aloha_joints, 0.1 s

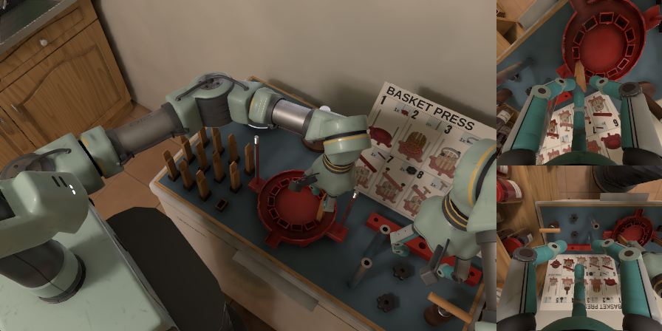R joints 121 46 -97 91 -117 132 102, 488 -286 363, 0 0 -100, 23 97 0, 44, tips 0 -30 146, 26 15 146, -26 15 147. L joints 88 0 -78 74 -140 126 133, 519 -68 187, 1 0 -100, -25 97 0, 23, tips 0 27 146, 13 -8 147, -13 -8 147. Torso joints 408. Base. Camera 141 -289 990, 31 42 -85, 78 -63 -3
[1.535, 0.001, -1.361, 1.298, -2.448, 2.194, 2.327, 0.16, 0.000, 0.027, 0.146, 0.013, -0.008, 0.147, -0.013, -0.008, 0.147, 2.110, 0.803, -1.694, 1.592, -2.035, 2.303, 1.779, 0.31, 0.000, -0.030, 0.146, 0.026, 0.015, 0.146, -0.026, 0.015, 0.147, 0.408, 0.000, 0.000, 0.000]

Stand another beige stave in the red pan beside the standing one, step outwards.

[1.627, 0.087, -1.376, 1.440, -2.336, 2.214, 2.010, 0.16, 0.000, 0.027, 0.147, 0.014, -0.009, 0.147, -0.014, -0.008, 0.147, 2.109, 0.803, -1.692, 1.595, -2.035, 2.302, 1.783, 0.31, 0.000, -0.030, 0.146, 0.025, 0.015, 0.146, -0.026, 0.015, 0.146, 0.409, 0.000, 0.000, 0.000]
